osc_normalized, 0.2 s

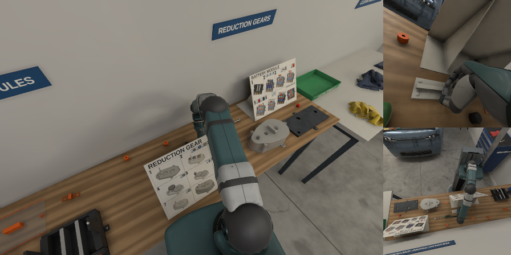R 536 -85 8, -5 -9 -99, -97 26 2, 0, tips 18 34 106, 19 55 108, 7 44 71. Base. Head -17 50. Camera 14 150 853, 62 -19 -76, -29 -96 0

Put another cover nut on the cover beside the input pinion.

[0.000, 0.000, 0.000, 0.000, 0.000, 0.000, 1.00, -0.001, 0.014, -0.005, 0.000, 0.000, 0.000, 0.000, 0.000, -0.006, 0.000, 0.000, 0.000, 0.000, 0.000]
